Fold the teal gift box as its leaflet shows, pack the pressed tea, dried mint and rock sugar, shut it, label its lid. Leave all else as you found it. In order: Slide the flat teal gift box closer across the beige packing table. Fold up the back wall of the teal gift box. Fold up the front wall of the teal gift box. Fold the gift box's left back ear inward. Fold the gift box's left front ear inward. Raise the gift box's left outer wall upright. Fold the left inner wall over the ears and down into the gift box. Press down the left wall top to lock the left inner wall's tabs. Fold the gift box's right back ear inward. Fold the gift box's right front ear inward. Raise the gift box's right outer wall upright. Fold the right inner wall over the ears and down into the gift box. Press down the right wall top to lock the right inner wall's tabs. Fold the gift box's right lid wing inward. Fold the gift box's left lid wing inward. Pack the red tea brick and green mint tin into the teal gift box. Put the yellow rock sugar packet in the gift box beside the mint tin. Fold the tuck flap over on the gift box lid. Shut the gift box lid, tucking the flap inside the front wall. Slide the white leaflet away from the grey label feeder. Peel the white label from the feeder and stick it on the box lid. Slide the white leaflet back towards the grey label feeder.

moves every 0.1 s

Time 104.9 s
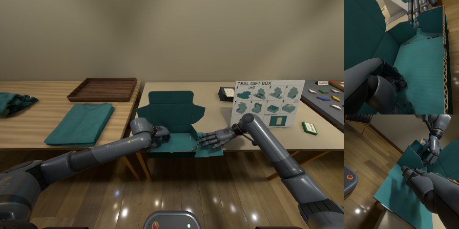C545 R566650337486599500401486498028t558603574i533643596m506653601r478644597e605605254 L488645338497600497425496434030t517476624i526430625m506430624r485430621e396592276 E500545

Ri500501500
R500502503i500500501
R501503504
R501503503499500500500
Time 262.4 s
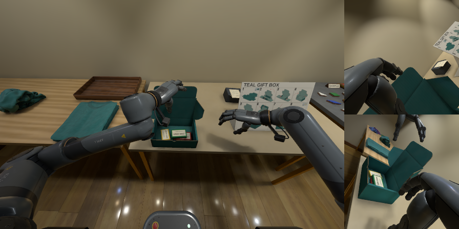C545 R571609339468593519421463549066t517506623i527588625m506588624r484588621e617594235 L506578351530579554453561436096t517513622i529394623m506393624r482393621e399587283 E500545

R514492503505495507500 L499503505509483496500e519525498
L499503505509484496500
R499500500500499500500 L499503504509484496500
L498503504508484496500
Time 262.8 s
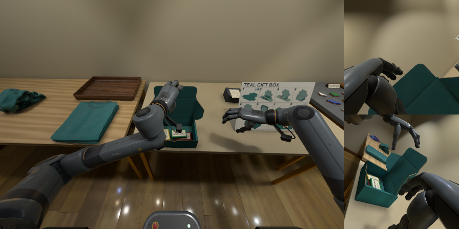C545 R573607339463591521421458545066t517506623i527588625m506588624r484588621e615596235 L505579353520570569473572435096t517513622i529394623m506393624r482393621e407597282 E500545

R500500500 L499503505508484496500
L500503505509484496500
L500503505509484496500
L500502505508485496500
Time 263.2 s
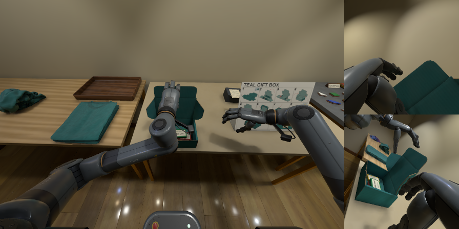C545 R573607339463591521421458545066t517506623i527588625m506588624r484588621e615596235 L504580355508561579491579440096t517513622i529394623m506393624r482393621e417604281 E500545

L500501503505490497500
hold
hold
hold
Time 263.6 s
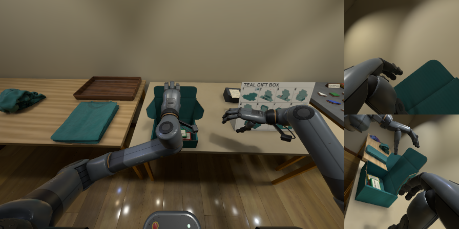C545 R573607339463591521421458545066t517506623i527588625m506588624r484588621e615596235 L504580356503557582499582443096t517513622i529394623m506393624r482393621e421606282 E500545

hold
hold
hold
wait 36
L500501518e500493508
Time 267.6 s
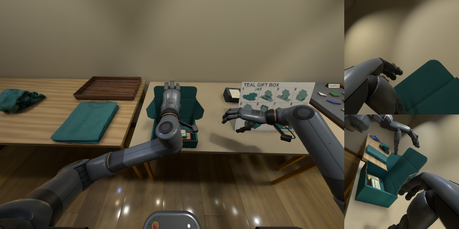C545 R573607339463591521421458545066t517506623i527588625m506588624r484588621e615596235 L504580356503557582498582443096t517513622i529394623m506393624r482393621e421606282 E500545

L501503536e502490513
L500509537e503493510
L500515526e502497504
L500513514
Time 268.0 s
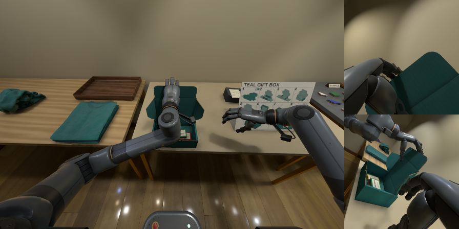C545 R573607339463591521421458545066t517506623i527588625m506588624r484588621e615596235 L504584370502557582498582443096t517513622i529394623m506393624r482393621e422603285 E500545

L500508502
L500507483502500500500
L499507467505500500500
L499510468506500500500
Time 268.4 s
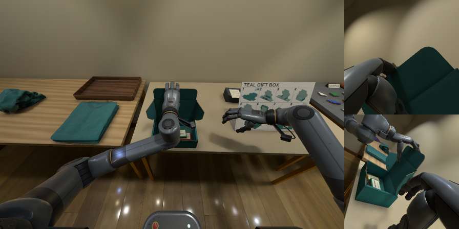C545 R573607339463591521421458545066t517506623i527588625m506588624r484588621e615596235 L504587366503555583499583445096t517513622i529392623m506393624r482393621e420605282 E500545

L500513477507500500500
L500517484507500501500i500503501e492503491
L500521487507500501500i499505502
L500523491506500501500i499508503
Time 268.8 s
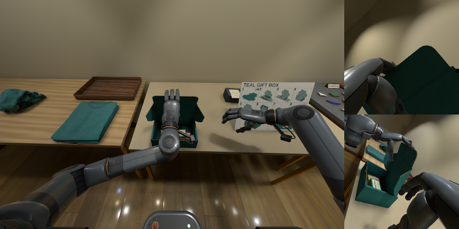C545 R573607340463591521421458545066t517506623i527588625m506588624r484588621e615596236 L504590357503545589499589455096t517513622i530388621m506393624r482393621e417607278 E500545

L500526494504500501500i499511504
L499530496i499514505
L499530497i499513505
L500524497497500501500i499510503
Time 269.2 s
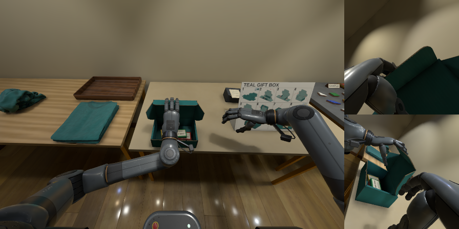C545 R573607339463591521421458545066t517506623i527588625m506588624r484588621e615596235 L504600352503540591499592460096t517513622i529395623m506393624r482393621e415609274 E500545

L500519498496500501500
L500518500495499501500i499507502
L500519503494499501500i499510503m500501501e501501499
L500517505494500501500i499512503
